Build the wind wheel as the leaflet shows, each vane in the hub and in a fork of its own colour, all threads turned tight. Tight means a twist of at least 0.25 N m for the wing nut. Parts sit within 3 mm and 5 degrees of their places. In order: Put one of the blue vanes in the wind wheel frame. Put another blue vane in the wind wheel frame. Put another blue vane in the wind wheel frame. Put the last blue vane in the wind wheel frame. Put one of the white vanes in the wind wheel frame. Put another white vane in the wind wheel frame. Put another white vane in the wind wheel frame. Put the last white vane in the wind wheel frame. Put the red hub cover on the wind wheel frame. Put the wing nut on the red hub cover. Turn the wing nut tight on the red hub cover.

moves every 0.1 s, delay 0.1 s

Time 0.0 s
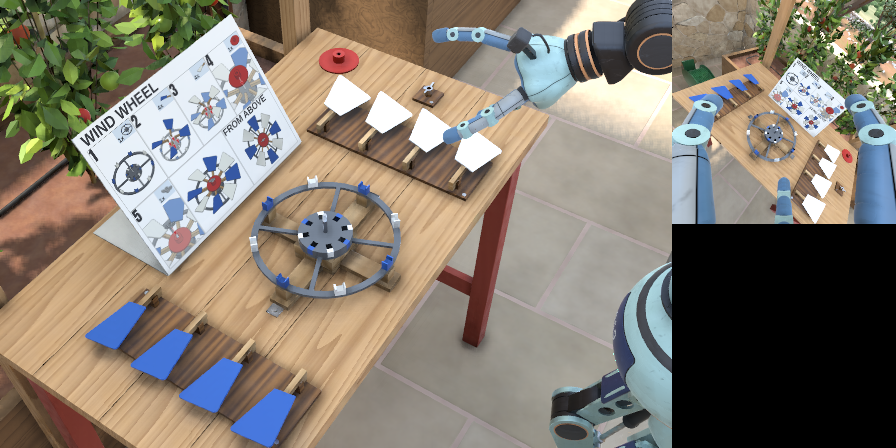C549 R538670455415551517522503598142t500418647i571541647m429541647e676628426

hold
B502501499
B506505496
B511510491
B517514487
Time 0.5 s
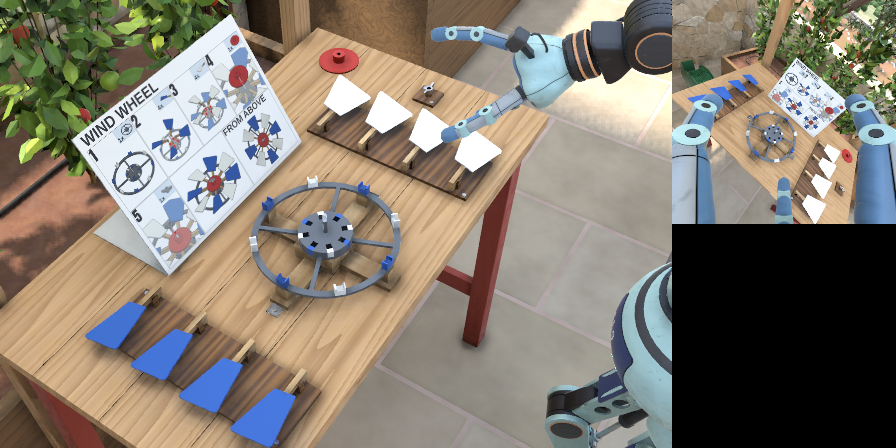C549 R536670455416550518523503597142t500418647i571541647m429541647e673628424

B523518483
B527522479
B531526476
B535529474
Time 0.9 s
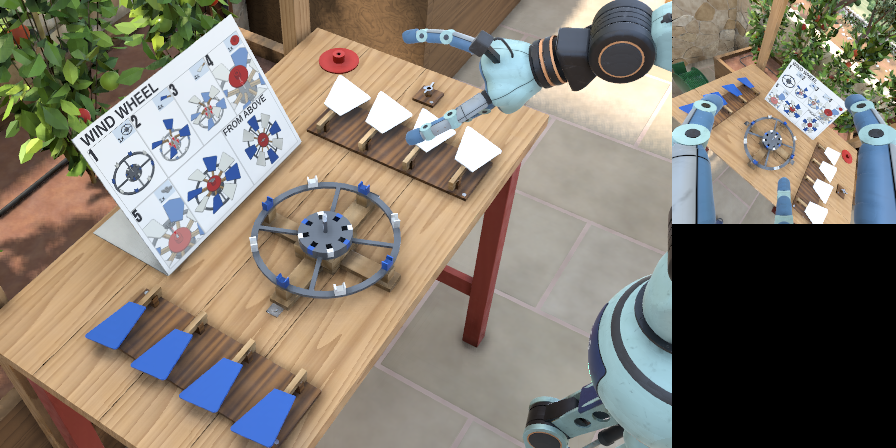C549 R526670454417550523528503596142t500418647i571541647m429541647e663628417

B539531471
B541533469
B543535467
B544535467
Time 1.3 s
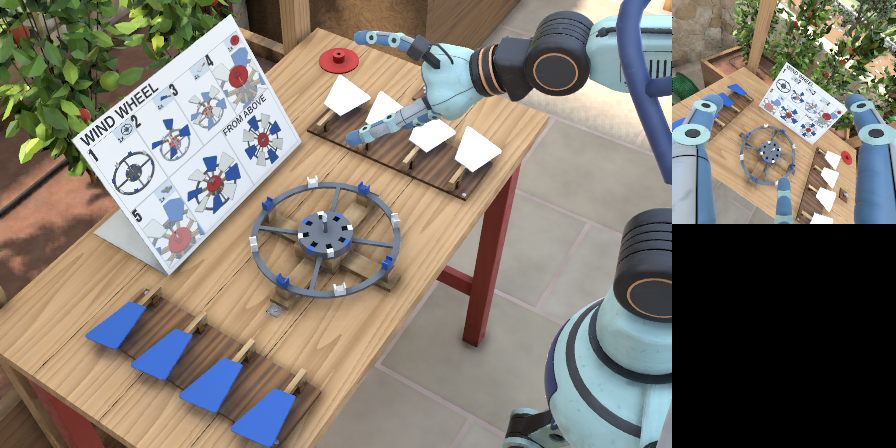C549 R505670453420551531538503593142t500418647i571541647m429541647e636628401

B544535467
B544535467
B542533469
B540532470
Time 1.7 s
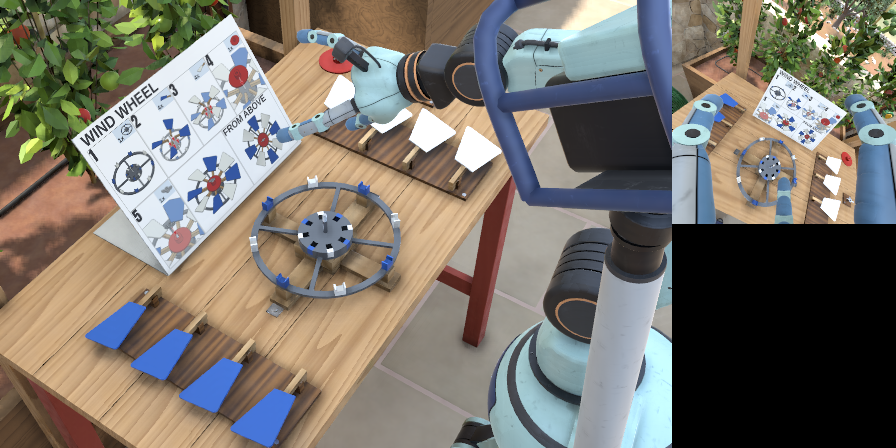C549 R486670455423551539547503588142t500418647i571541647m429541647e611628390

B537530472
B534527474
B530524477
B525521481
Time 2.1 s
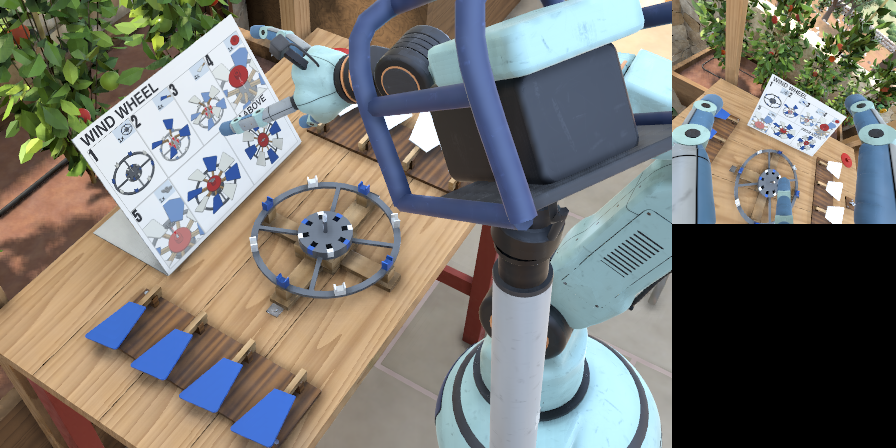C549 R470670458427551545554502584142t500418647i571541647m429541647e590628383

B520516485
B515512489
B509508493
hold
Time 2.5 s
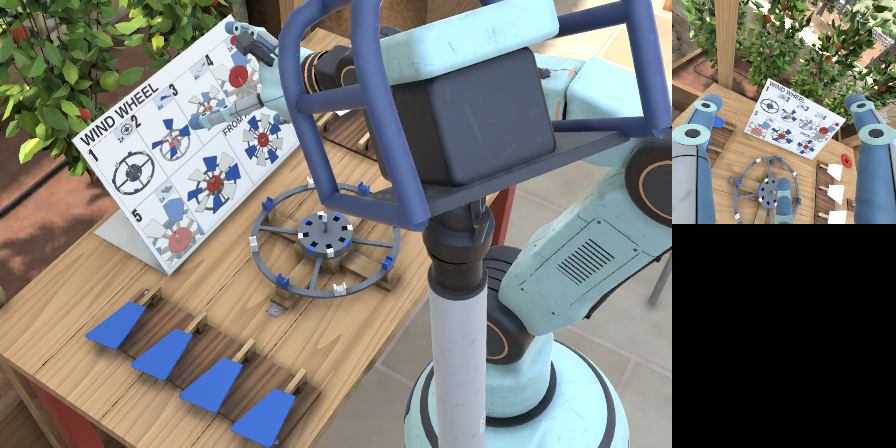C549 R463670459428551548557502582142t500418647i571541647m429541647e580628381

hold
hold
hold
hold
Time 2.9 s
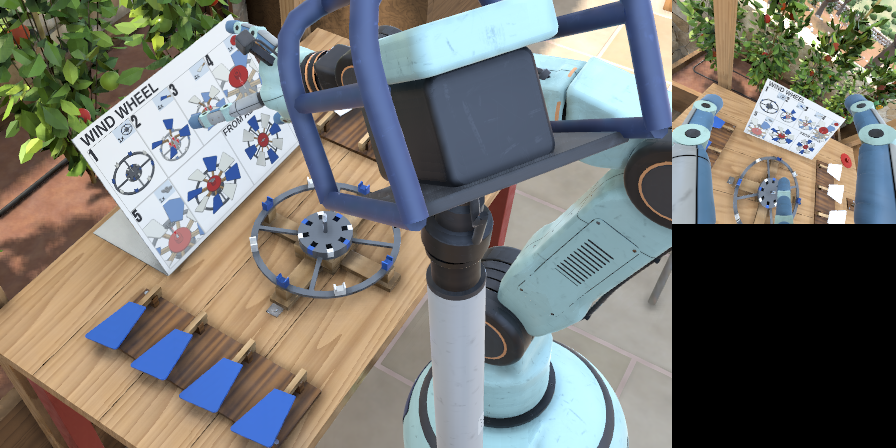C549 R464670459428550548557503582142t500418647i571541647m429541647e580628380

hold
hold
hold
R498503499501499498500t500512500i490494500m510494500
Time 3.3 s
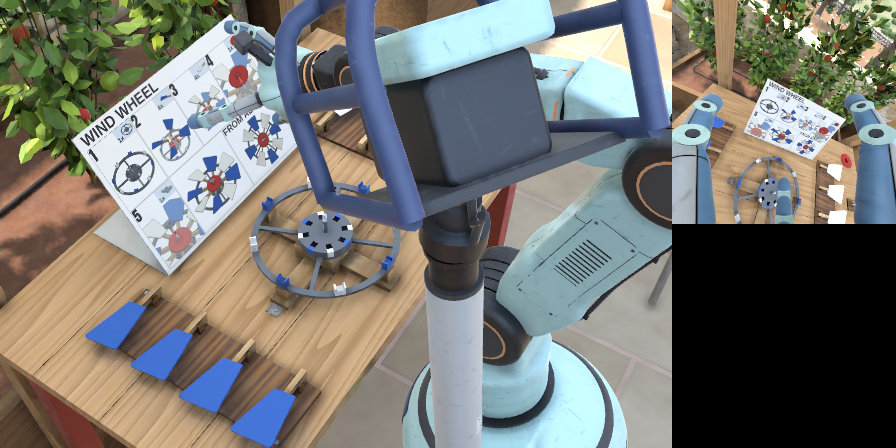C549 R464670459428551548557502582142t500418647i571541647m429541647e580628380

R495507498502497495500
R487517497503494489500t500511499i491495499m509495499
R479529494505489481500t500507499i491495499m509495499
R471538492507484475500t500506500i490495500m510495500
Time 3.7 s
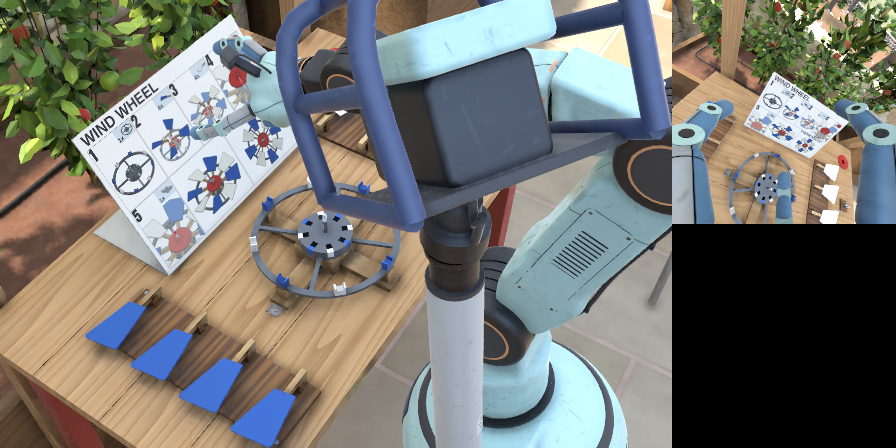C549 R459678457433560544548489587119t500432646i559534647m441534647e575625388

R467544491507480472500t500505500i489494500m510494500
R466547490506478472500t500506500i489494500m511494500
R466547489504476473500t500507500i491494500m510494500
R465547489503474473500t500508500i496497500m504497500
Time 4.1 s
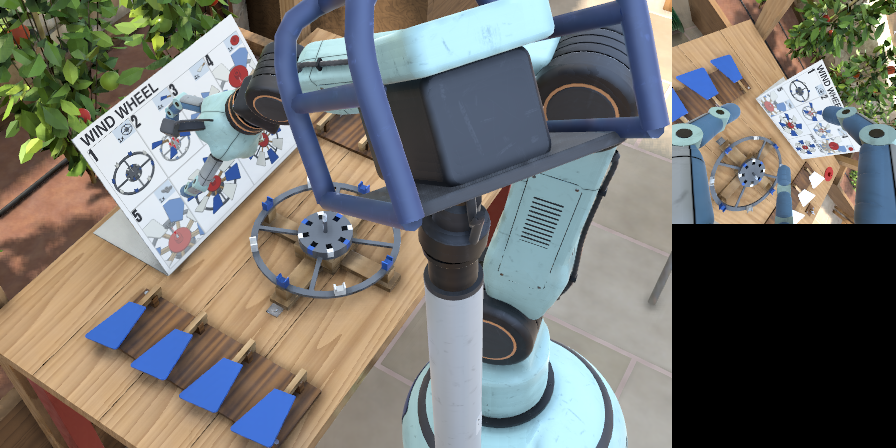C549 R445699453451581532507467594095t500440646i546527647m454527647e553621403

R465548490501473474500t500508500i497498500m503498500
R466548490499472477500t500509500i498499500
R466547490497471478500t500504500i488494499m512493499
R466547490496469479500t500501500i499500500m501499500
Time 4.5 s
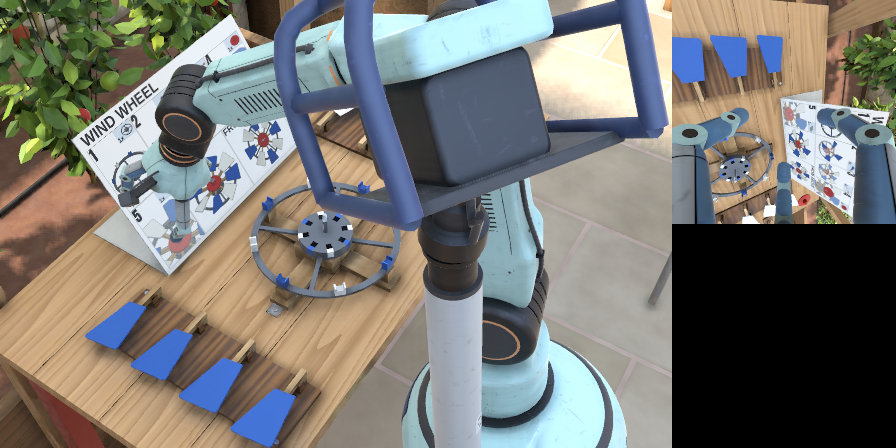C549 R430720447475596516455474586081t500450647i541524646m459524646e522626414

R465548491494469481500t500508499i492495499m509495499
R465549491492469482500t500502500i505502500m495503500
R466549490490468483500
R466549490487468485500
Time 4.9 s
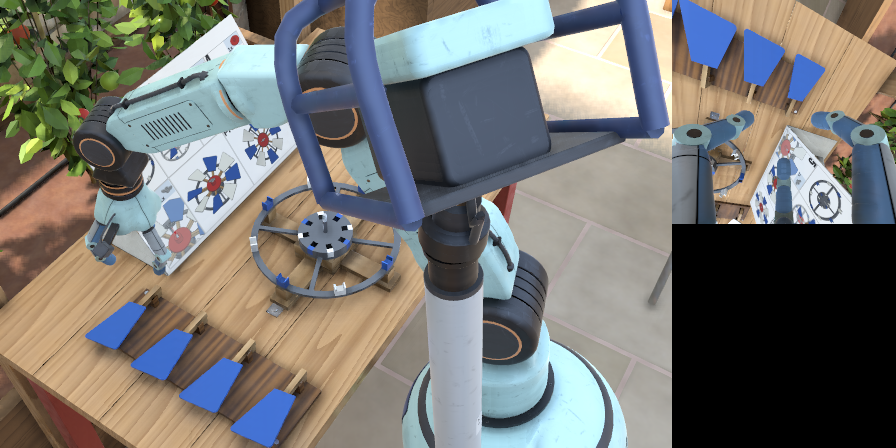C549 R417739443498600501420498560074t500453646i539522646m462522646e499638420

R466548491486469487500
R468546491486472489500
R473542492486476492500
R483535494490483495500
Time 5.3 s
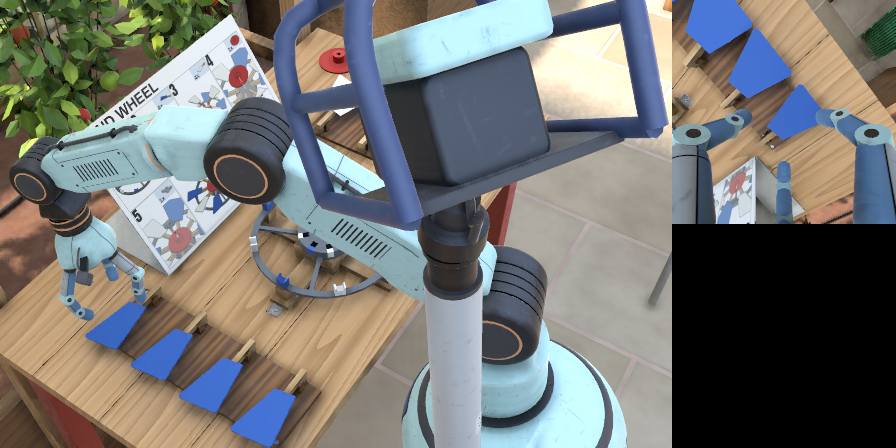C549 R404760438522596484405524517082t500451647i542524646m458524646e472667426

R491527497494491497500
R497516498
R500509499
R500503500500500501500
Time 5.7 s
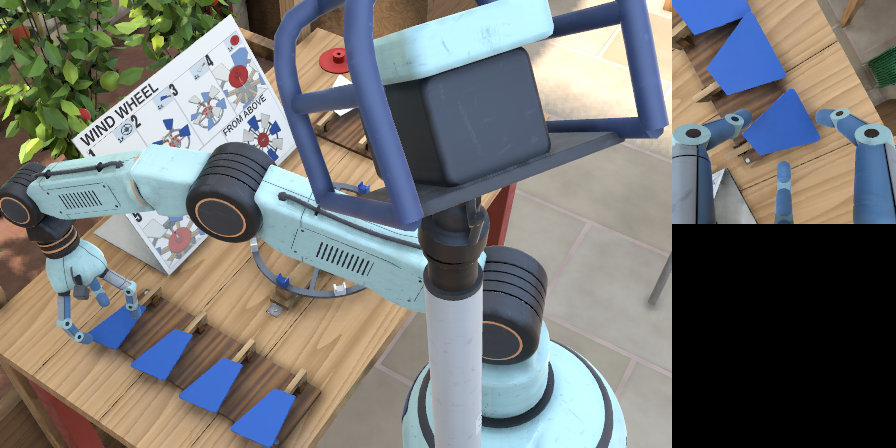C549 R401770436528594479404529503082t500451647i542524646m457524646e464686427

hold
hold
hold
hold
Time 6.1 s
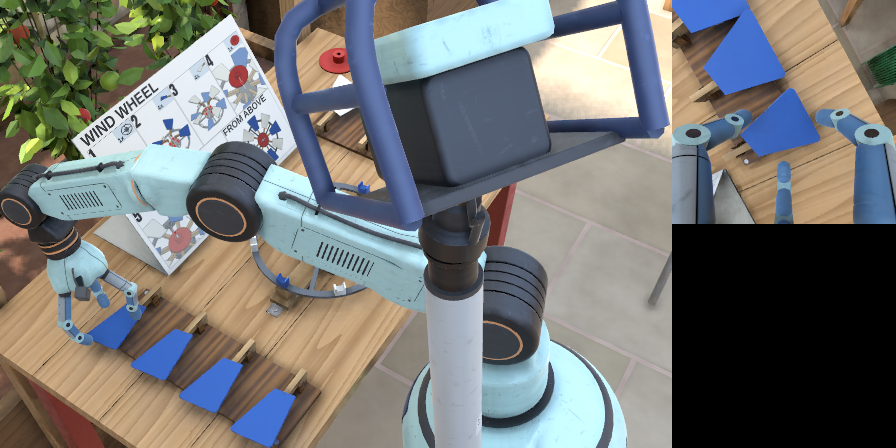C549 R401770436528594479404529503082t500451647i542524646m457524646e464686427

hold
hold
R501506498501500500500
R502512497
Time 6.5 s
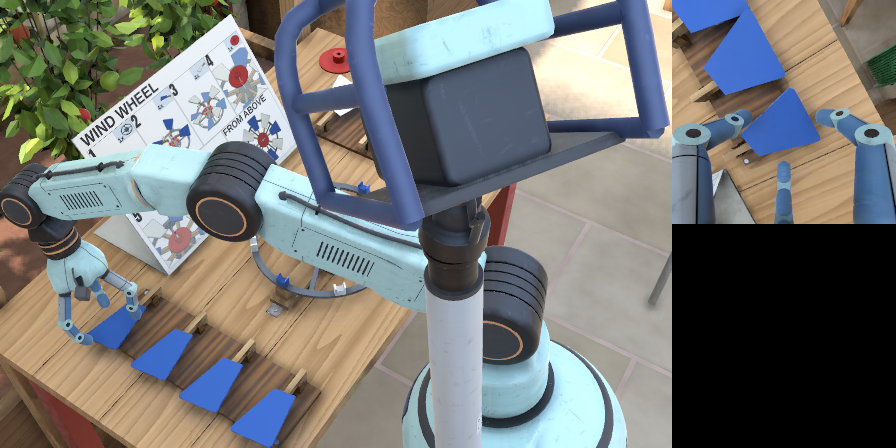C549 R401771436528594480404529503082t500451647i542524646m457524646e464686427

R503511498
R502508499
R501504499
R501502499500500499500
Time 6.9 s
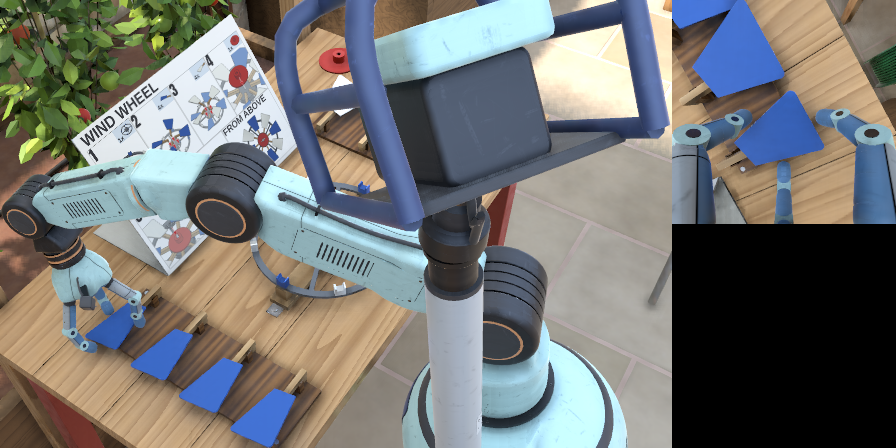C549 R402775435528594480404529503082t500451647i542524646m457524646e464686427

hold
R500500500
Rt500505500i495498500m505498500
R500501500500499501500
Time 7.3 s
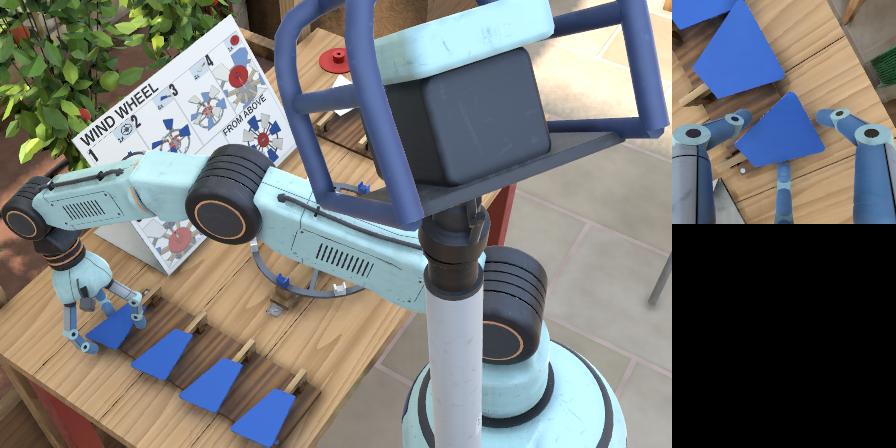C549 R402775435528594480405530503080t500452647i542524646m458524646e463687427

Rt500505500m504497500
R500501500t500505500i496498500m504497500
Rt500501500i500499500m501499500
Rt500503500i496497500m505497500
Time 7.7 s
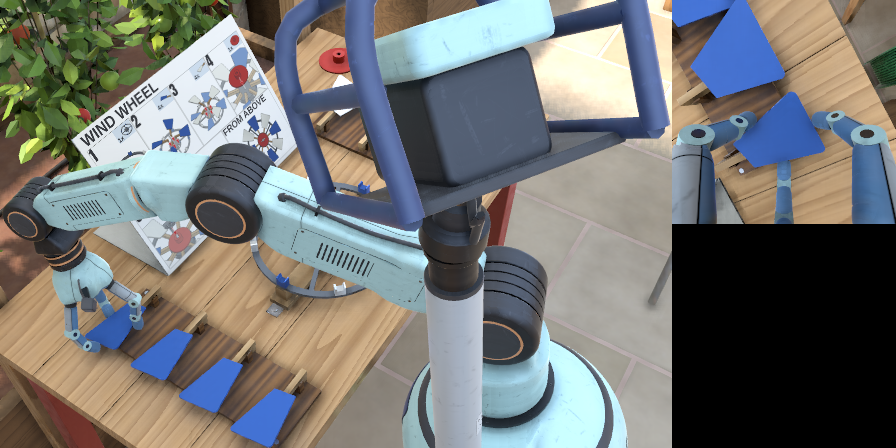C549 R402776435528594480404529502071t500457647i537522646m462522646e463687427

Rt500504499i495497499m506497499
Rt500505499i494497499m506496499
Rt500506499
R500498500
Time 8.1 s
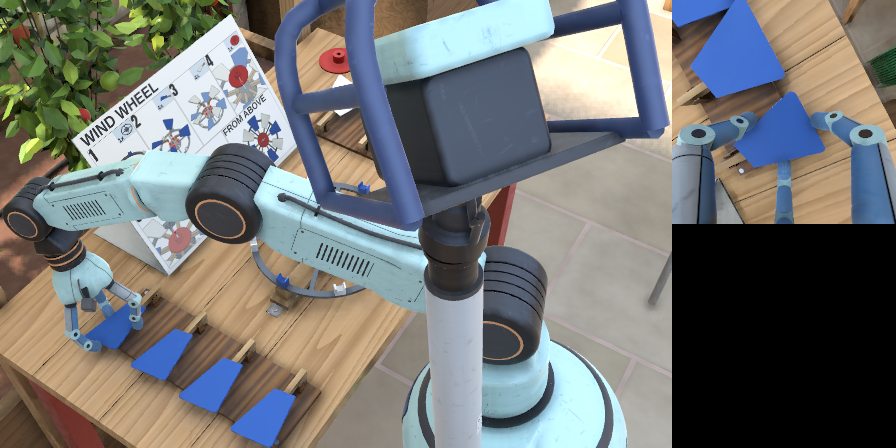C549 R402776435528594480404529502069t500457646i536521646m463522646e463687427

R500497500
R500495500t500505499
R500492500
R500483500
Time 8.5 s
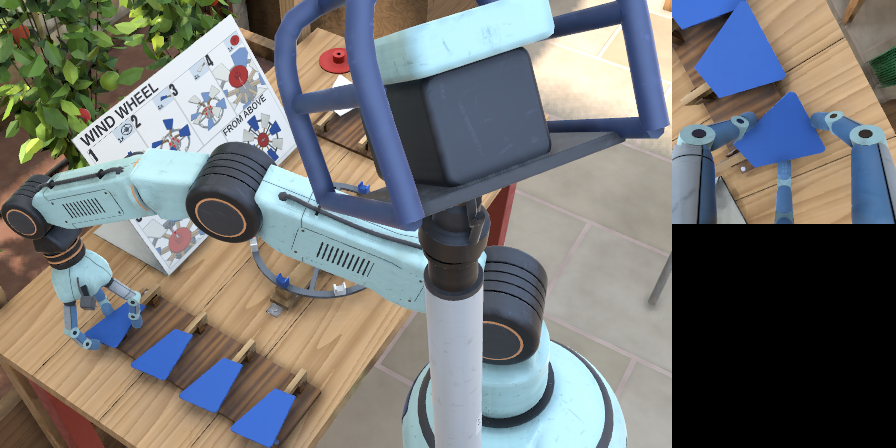C549 R402774435528594480404529502069t500458646i536521646m463522646e464686427

R501474501
R504468504501502500500
R508468509501506500500
R518476520502513501500
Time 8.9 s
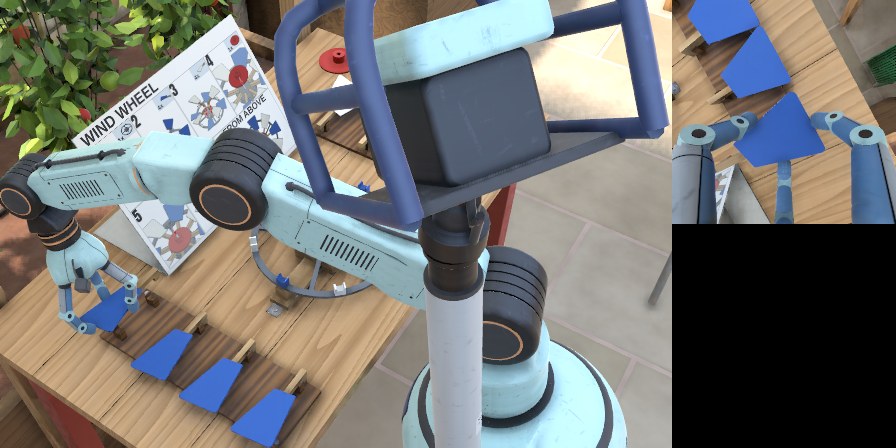C549 R403762437527594481404528505069t500458646i536521646m463522646e466680427

R528484531504520502500
R535490538504526502500
R539494543503529502500m505495499
R541497546503530502500
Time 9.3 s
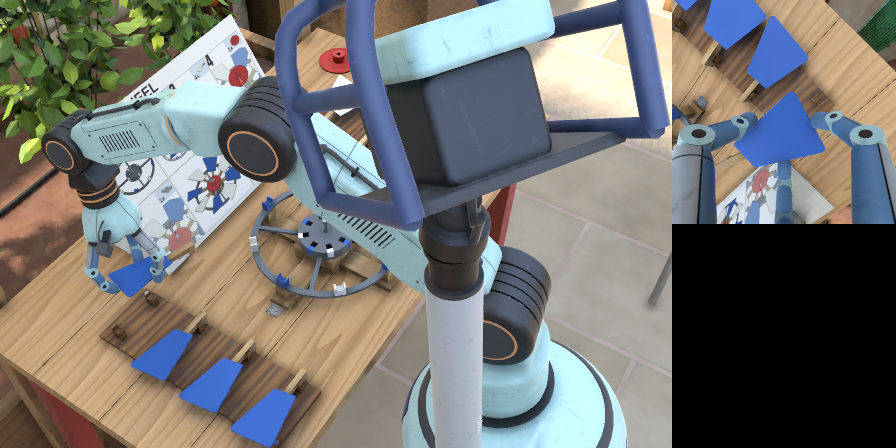C549 R418756454515596477413524543069t500458646i536521646m463522646e481660435

R541497545502530502500
R541496545501530502500
R541496545500530502500
R541497545499530502500
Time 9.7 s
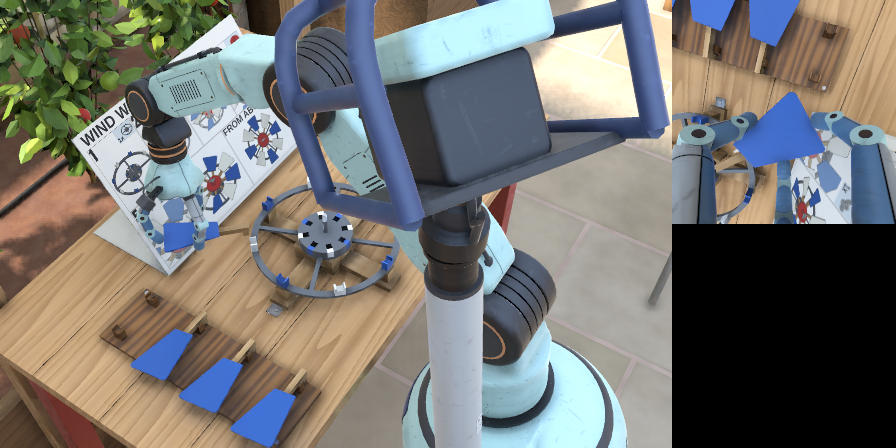C549 R435754474500597475441520578069t500458646i536521646m463522646e495650443

R541497545498530501500
R541497545496530501500
R539498543496528501500
R535504539496525500500
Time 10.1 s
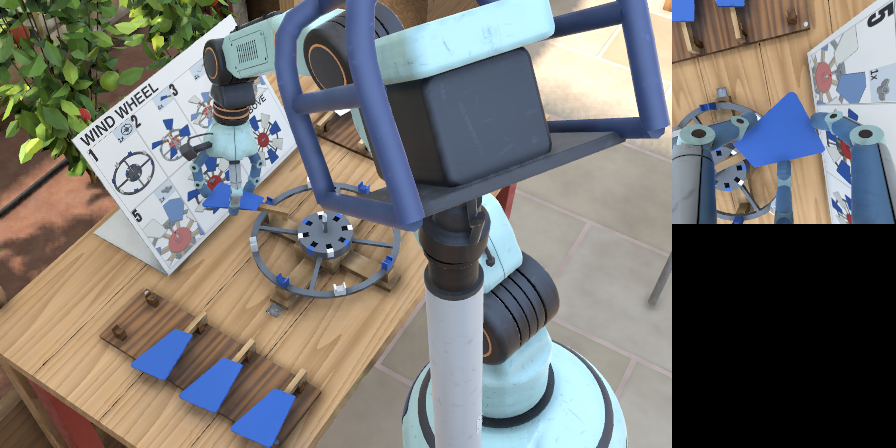C549 R452753494486595473481524595069t500458646i536521646m463522646e506648452

R528512532496521500500
R518520520497513500500
R509523510499506500500
R503518503500502500500
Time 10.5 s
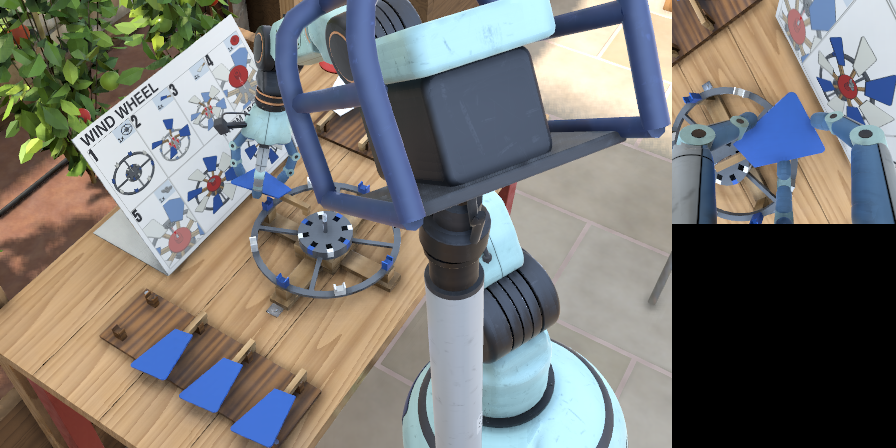C549 R461761503480594472502529596069t500458646i536521646m463522646e509652459

R500510500
R500504500500500500500
R500501500
hold
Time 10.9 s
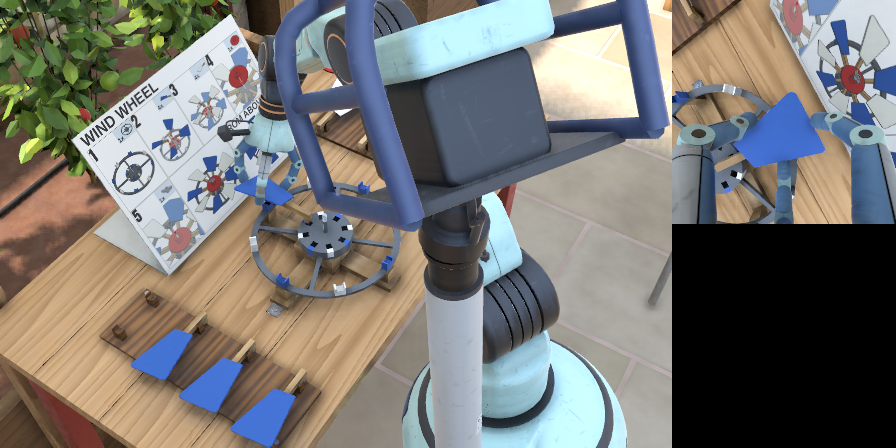C549 R461763504480594472503529596069t500458646i536521646m463522646e509653460

hold
hold
hold
hold
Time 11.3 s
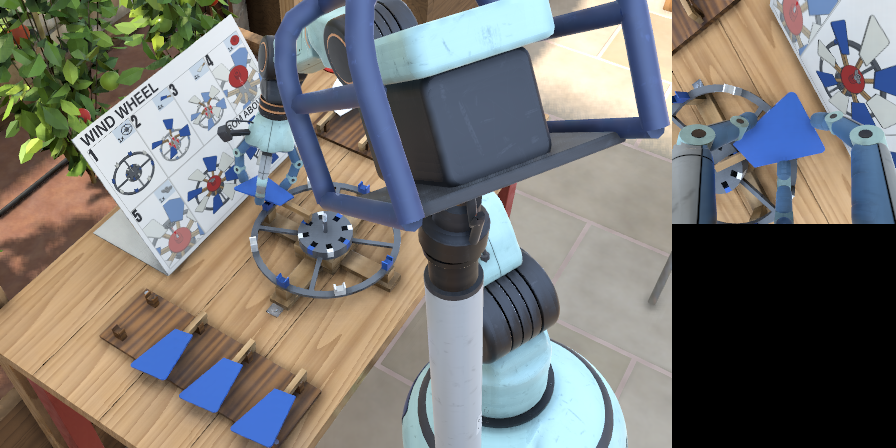C549 R461763504480594472503529596069t500458646i536521646m463522646e509653460

hold
hold
R500502500
R500503499500499499500
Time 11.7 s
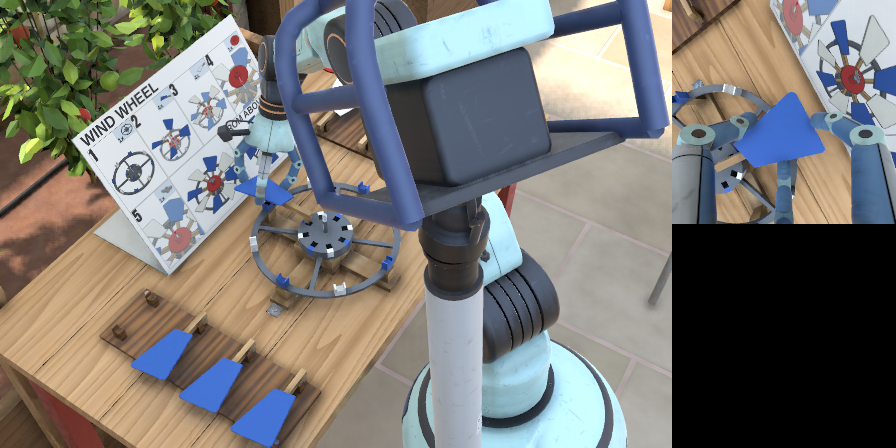C549 R461764504480594472503529596069t500458646i536521646m463522646e509653460

R500503499
hold
R500502500
R500502500
